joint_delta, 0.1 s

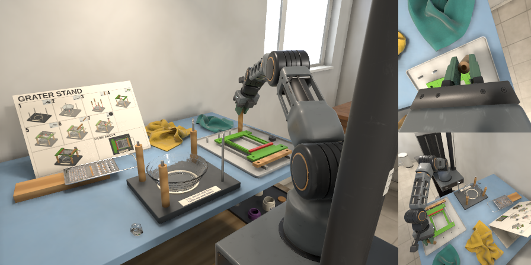R joints 33 51 58 14 43 154, 650 -349 965, 49 -13 -86, -25 -97 0, 20. Torso joints 472. Base. Camera -163 477 1305, 76 -55 -36, -59 -81 -2

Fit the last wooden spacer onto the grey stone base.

R500491488495520507480 B500500500
